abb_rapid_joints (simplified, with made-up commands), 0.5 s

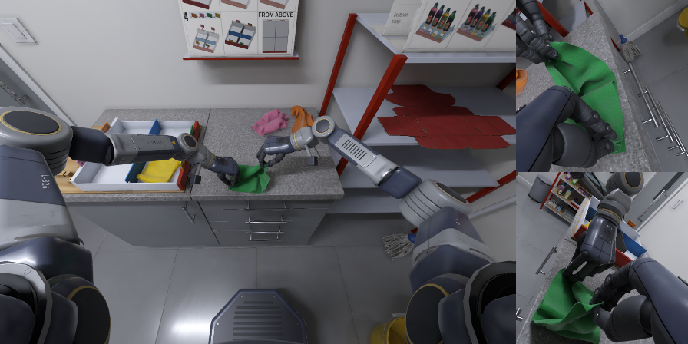R joints 33 65 -80 66 111 -58 -66, 553 -29 107, 4 30 -95, 12 95 30, 0, tips 17 46 122, 24 55 125, 6 53 124, -10 43 56, -22 42 51. L joints 30 91 -131 70 -20 35 95, 525 103 26, 1 -4 -100, -17 98 -4, 0, tips 14 -40 125, 23 -50 125, 6 -51 126, -10 -43 56, -22 -42 51. Torso joints 650. Base. Head 0 52. Camera 110 0 634, 61 0 -79, 0 -100 0
T_ROB_R: MoveAbsJ [32.7,64.9,-79.7,66.4,110.9,-58.3,-66.0], v10, fine, tool0;
T_ROB_R: g_MoveTo 0.0;
T_ROB_R: Set_thumb [16.8,45.5,121.8];
T_ROB_R: Set_index [23.6,55.0,124.5];
T_ROB_R: Set_middle [5.9,52.6,123.6];
T_ROB_R: Set_ring [-10.0,43.2,55.8];
T_ROB_R: Set_little [-21.8,42.0,50.6];
T_ROB_L: MoveAbsJ [29.9,90.9,-130.7,70.2,-20.4,34.7,94.5], v10, fine, tool0;
T_ROB_L: g_MoveTo 0.0;
T_ROB_L: Set_thumb [14.3,-40.5,124.8];
T_ROB_L: Set_index [23.5,-49.5,125.5];
T_ROB_L: Set_middle [6.5,-51.1,126.1];
T_ROB_L: Set_ring [-9.7,-42.8,56.0];
T_ROB_L: Set_little [-21.7,-41.5,51.1];
Set_torso [650.2];
Set_base [0.0,0.0,0.0];
Set_head [0.0,52.0];

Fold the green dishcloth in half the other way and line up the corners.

T_ROB_R: g_MoveTo 0.6;
T_ROB_R: Set_thumb [17.5,59.2,115.3];
T_ROB_R: Set_index [21.6,45.6,120.7];
T_ROB_R: Set_middle [5.5,46.4,120.4];
T_ROB_R: Set_ring [-10.1,42.8,55.8];
T_ROB_R: Set_little [-21.2,41.3,51.1];
T_ROB_L: MoveAbsJ [29.8,90.8,-130.7,70.1,-20.5,34.7,94.5], v10, fine, tool0;
T_ROB_L: g_MoveTo 10.7;
T_ROB_L: Set_thumb [15.4,-35.3,124.6];
T_ROB_L: Set_index [23.6,-61.6,125.4];
T_ROB_L: Set_middle [6.5,-59.2,125.5];
T_ROB_L: Set_ring [-10.0,-41.1,63.5];
T_ROB_L: Set_little [-20.7,-39.5,58.1];
Set_base [-0.2,0.0,0.0];
